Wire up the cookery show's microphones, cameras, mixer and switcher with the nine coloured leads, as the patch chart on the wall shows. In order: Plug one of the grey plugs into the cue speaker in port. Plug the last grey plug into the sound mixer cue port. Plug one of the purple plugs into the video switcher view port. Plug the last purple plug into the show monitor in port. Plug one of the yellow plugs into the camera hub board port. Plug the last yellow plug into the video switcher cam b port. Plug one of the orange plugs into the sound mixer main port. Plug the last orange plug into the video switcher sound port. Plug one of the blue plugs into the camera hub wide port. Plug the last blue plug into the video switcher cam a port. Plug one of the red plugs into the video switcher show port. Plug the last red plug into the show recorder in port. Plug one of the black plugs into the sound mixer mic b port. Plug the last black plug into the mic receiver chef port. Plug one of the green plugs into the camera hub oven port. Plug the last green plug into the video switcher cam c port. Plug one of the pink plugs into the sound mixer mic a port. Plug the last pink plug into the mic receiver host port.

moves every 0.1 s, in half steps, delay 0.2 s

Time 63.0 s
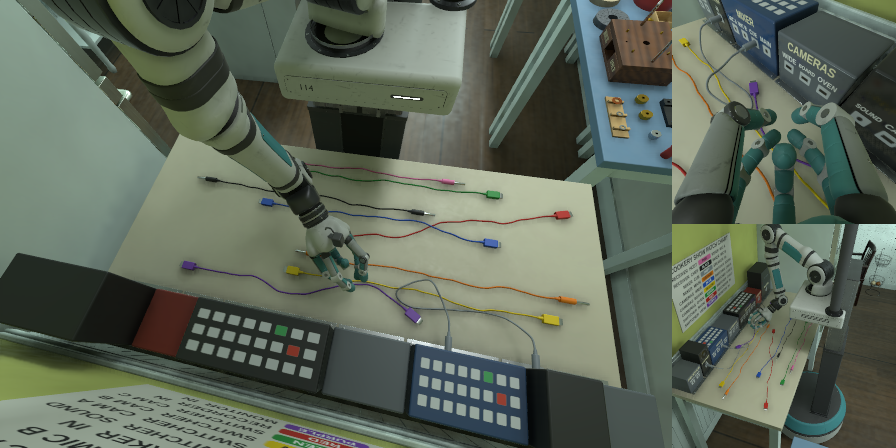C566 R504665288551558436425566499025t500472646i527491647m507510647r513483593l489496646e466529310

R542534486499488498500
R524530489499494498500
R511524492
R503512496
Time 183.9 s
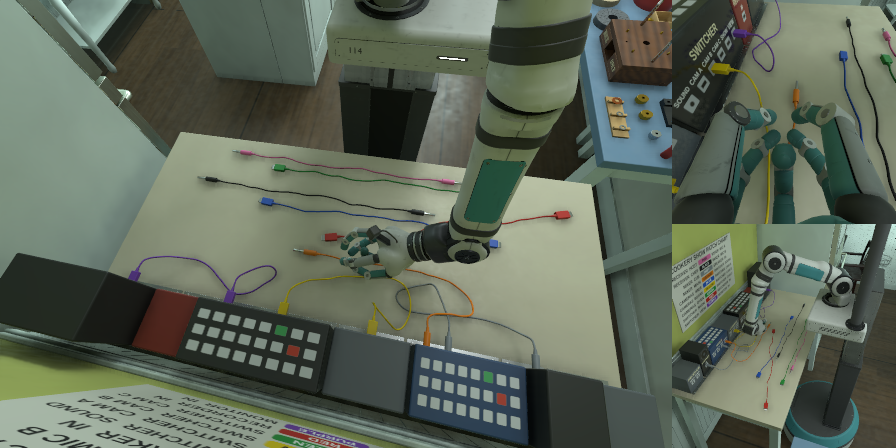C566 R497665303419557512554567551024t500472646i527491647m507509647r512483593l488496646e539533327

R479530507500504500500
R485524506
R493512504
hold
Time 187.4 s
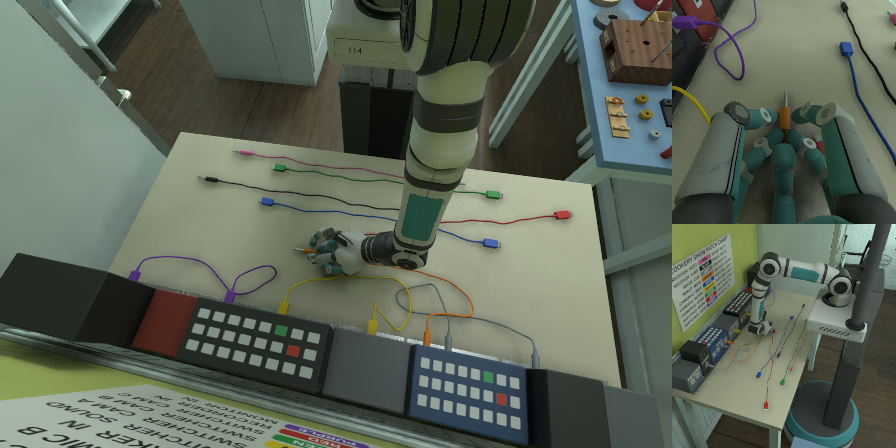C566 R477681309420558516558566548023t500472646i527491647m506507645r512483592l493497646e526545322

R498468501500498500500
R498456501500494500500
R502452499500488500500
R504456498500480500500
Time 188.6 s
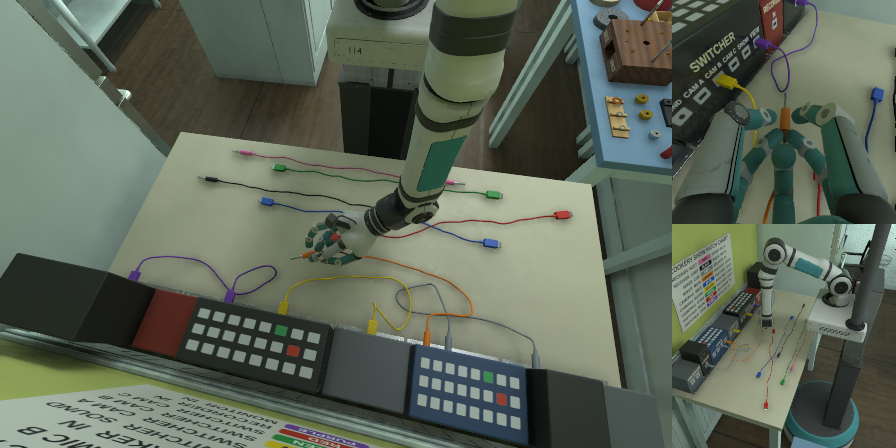C566 R480664304422558476527566570023t500472646i527491647m506508645r512483593l493497646e528526328

R502484492498462501500
R502488492500460500500
R502494492500460500500
R502500492500462500500
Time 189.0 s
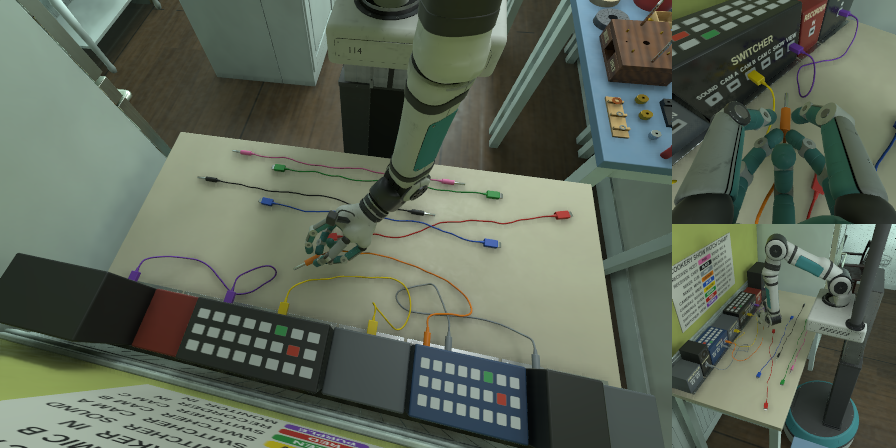C566 R481661301432557454505566575023t500472646i527491647m506508645r512483593l493497646e524523330

R502504492499462498500
R502504492499462498500
R502504492499460498500
R501502490500460500500
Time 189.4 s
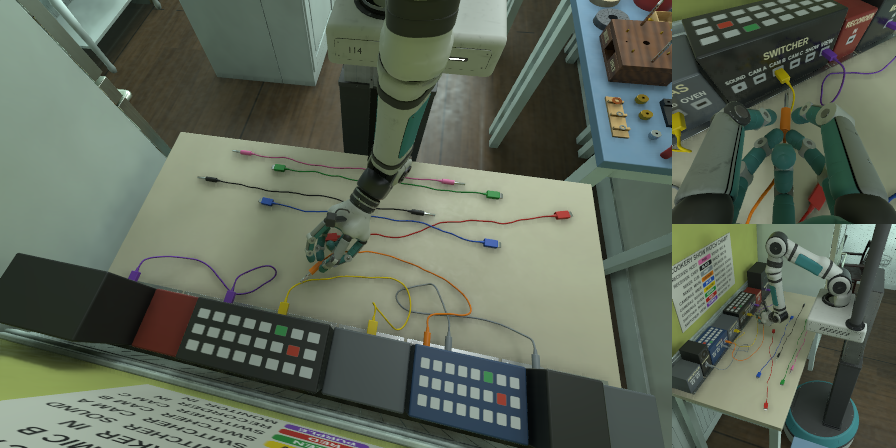C566 R483661298448558437485566574023t500472646i527491647m506508645r512483593l493497646e515524330

R501502490498460501500
R501504490497462499500
R500506488499464498500
R499508487500468500500
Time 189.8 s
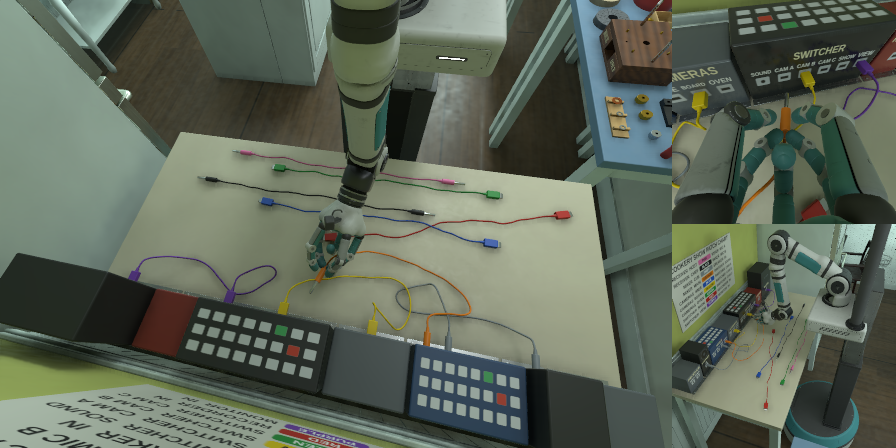C566 R484662295468557425464566566023t500472646i527491647m506508645r512483593l492497646e501526331

R497510481500476500500
R495514478500484500500
R494516476500490500500
R495516478
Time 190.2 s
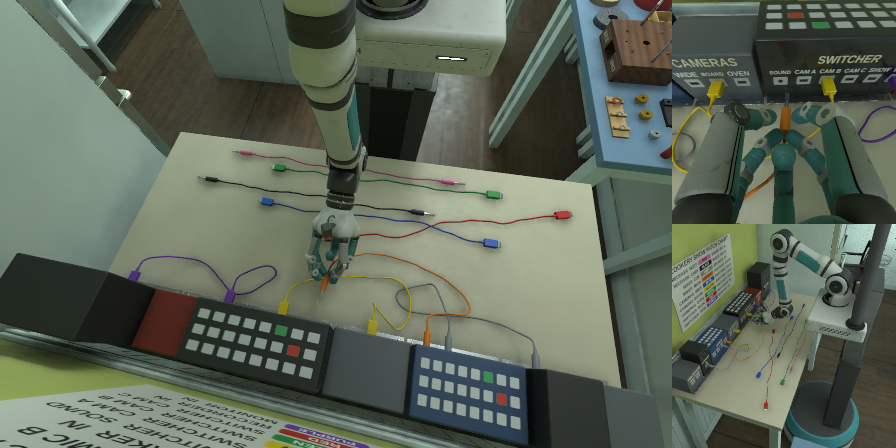C566 R484665291482557420453566558023t500472646i527491647m506508645r512483593l492497646e493528333

R496512484
R498506488
hold
R498500501
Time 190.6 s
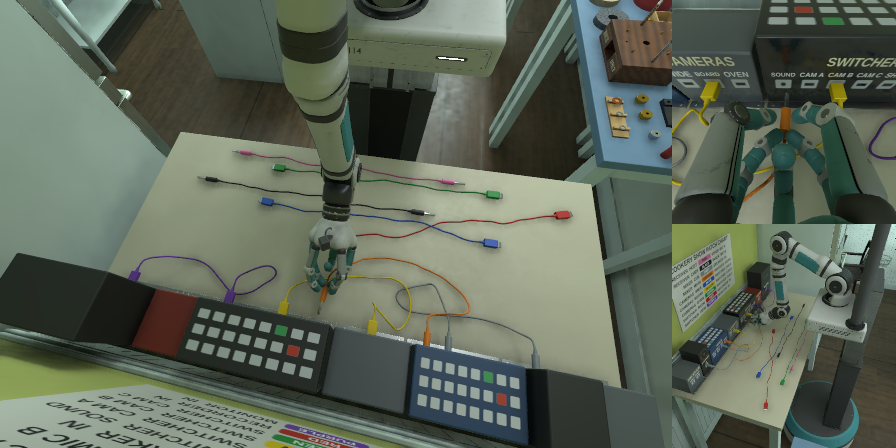C566 R484668287483558420452566557023t500472646i527491647m506508645r512483593l492497646e492530332

hold
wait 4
R499500498497498499500
R500500496494496501500
R498502492491494500500
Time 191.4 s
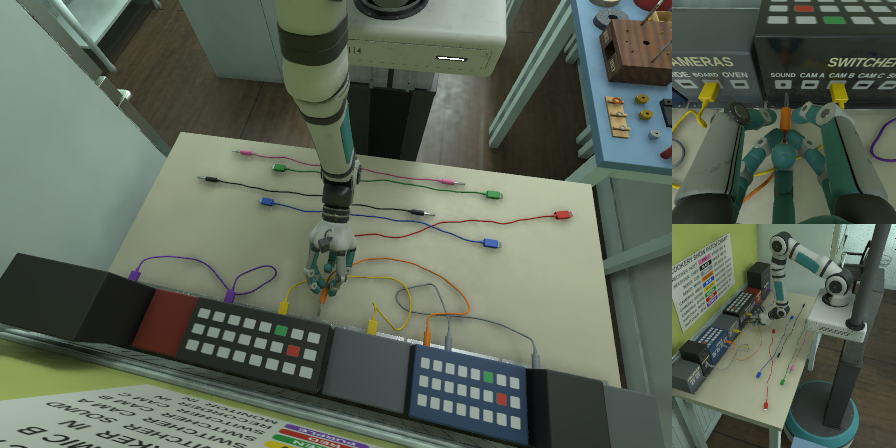C566 R484668286484557420452566557023t500472646i527491647m506508645r512483593l492497646e491531331

R498502488491494500500
R497500486492496502500
R498498488
R498498488498498501500
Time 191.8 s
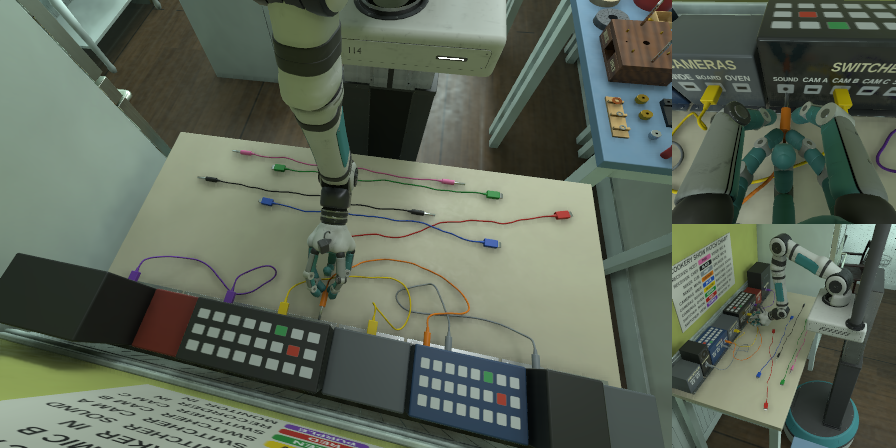C566 R483669284486553416449569551023t500472646i527491647m506508645r512483593l492497646e490535331

R497498490
R497498495
R499498498
hold
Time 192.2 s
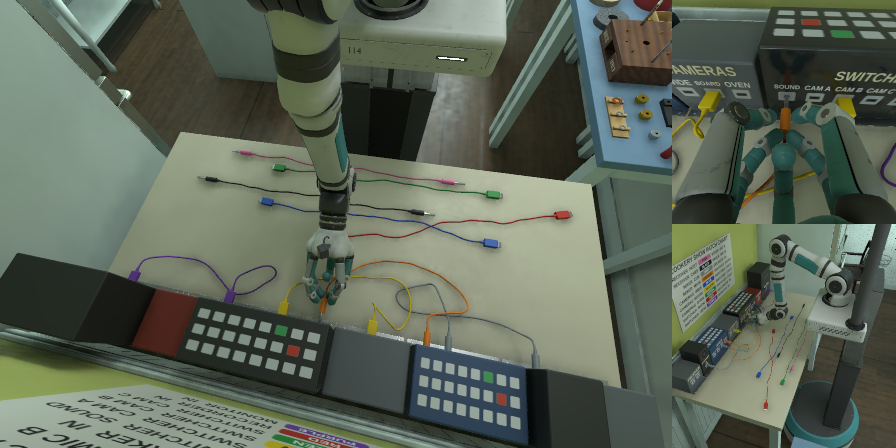C566 R483669281487551415448569550023t500472646i527491647m506508645r512483593l492497646e490535331

hold
R498498501
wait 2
R499498498
R499498494
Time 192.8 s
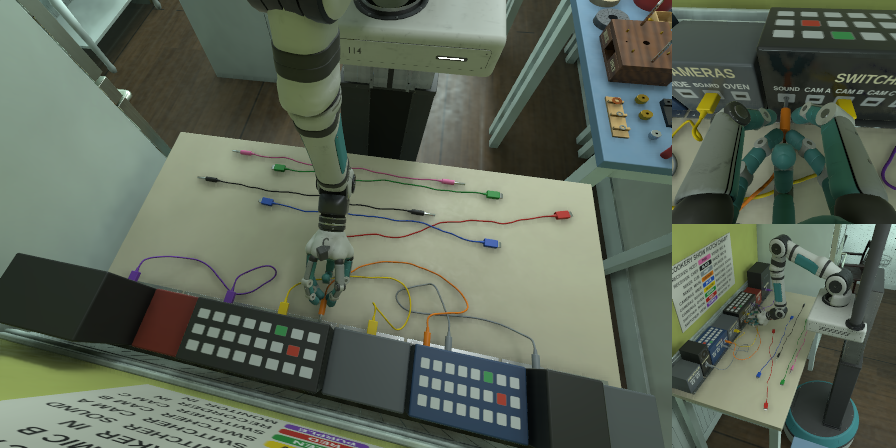C566 R483669281487551415448569550023t500472646i527491647m506508645r512483593l492497646e490535331

R498496488
R495494482
R494494476
R492496473
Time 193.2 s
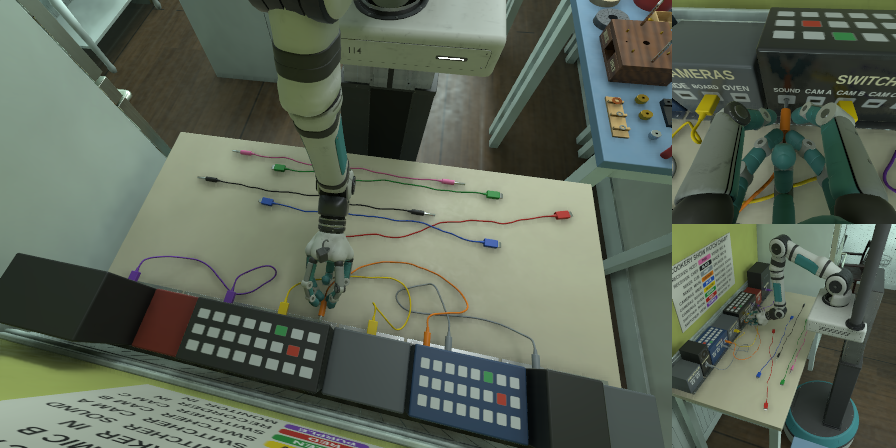C566 R483669279487552415448569550023t500472646i527491647m505509645r512483593l492497646e490534331

R493494474
R491494471
R491496471
R493500474
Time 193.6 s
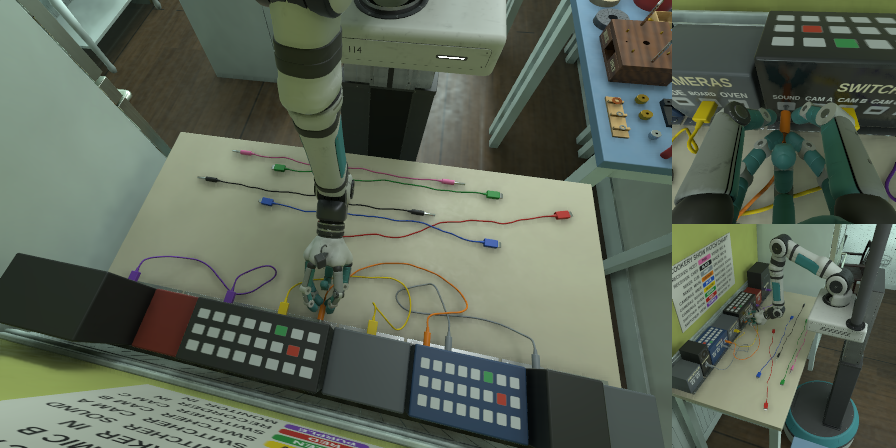C566 R482668277487552416448569551024t500472646i527491647m503511645r512483593l491499646e491534331

R496500489
R497498495
R498500501
R499500507
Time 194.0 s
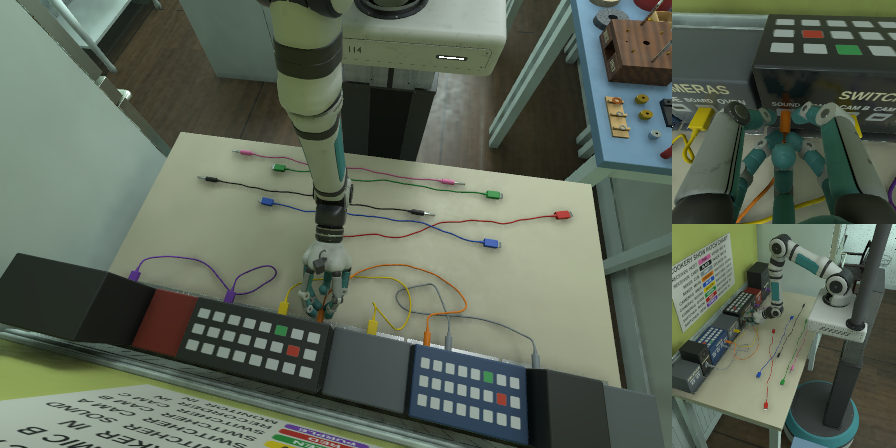C566 R482668274487552416448569551024t500472646i527491647m504510645r512483593l491499646e491534331

R500500509
R500500509
R500498509
Rm492493494l509506494
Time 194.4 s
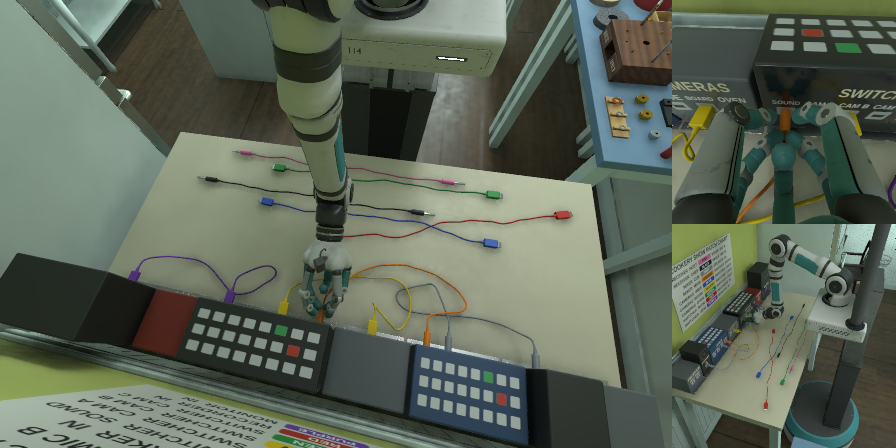C566 R482669275487551415448569550023t500472646i527491647m505509645r512483593l492497646e491535330

hold
hold
Rm504506500l493498501
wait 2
Rm502502501l496499500
